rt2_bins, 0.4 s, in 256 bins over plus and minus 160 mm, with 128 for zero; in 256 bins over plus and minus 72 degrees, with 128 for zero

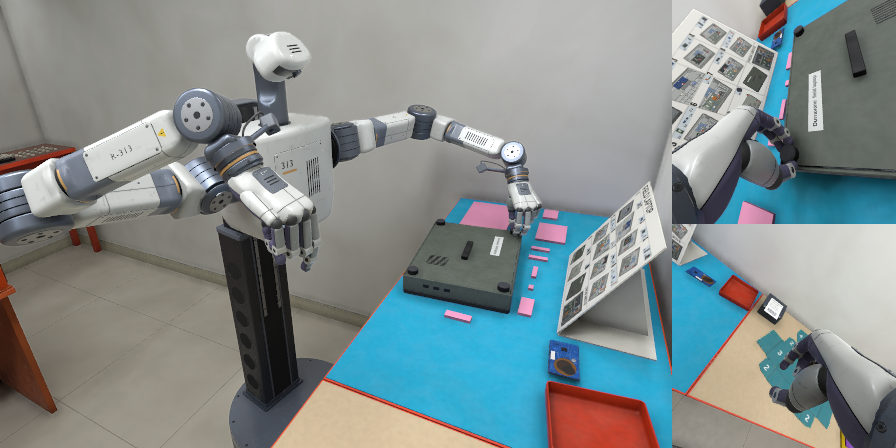R 461 -340 336, 0 0 -100, 98 18 0, 15, tips 15 25 125, 15 68 125, 6 43 74, -10 41 66, -22 39 60. L 497 497 69, 0 0 -100, -69 72 0, 20, tips 15 -27 124, 24 -63 125, 6 -62 125, -10 -42 56, -22 -42 51. Base. Camera 867 -689 628, -61 67 -41, 75 66 -5

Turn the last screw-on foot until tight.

0 128 128 128 128 128 128 215 128 128 128 128 128 128 128 128 128 128 128 128 128 128 128 128 127 128 129 128 50 242 128 128 128 128 128 128 128 128 128 128 128 128 128 128 128 128 128 128
